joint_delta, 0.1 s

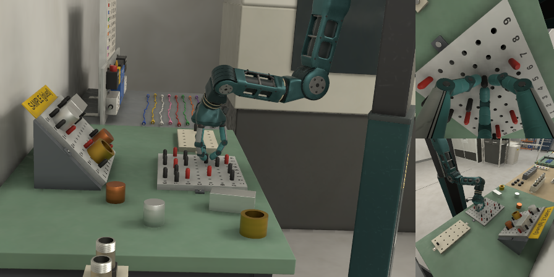R joints -42 2 97 -39 -91 -103, 368 165 41, 0 0 -100, -79 62 0, 15, tips 0 -16 152, 14 8 151, -13 8 151. Torso joints 811. Base. Camera -238 1686 499, 36 -90 -24, -92 -38 6

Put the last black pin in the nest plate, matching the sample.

R513501557501464453509t500496501i503502501m495502501 B500500500
